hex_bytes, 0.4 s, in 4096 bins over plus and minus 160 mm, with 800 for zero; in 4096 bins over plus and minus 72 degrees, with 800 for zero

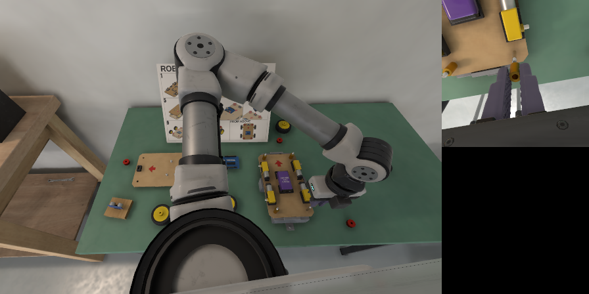R 270 519 184, 0 100 0, 100 0 5, 12. Base. Head -7 54. Camera 634, 0 81 58, 100 0 0

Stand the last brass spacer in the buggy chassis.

8007F587280E800800FFF800800800800800
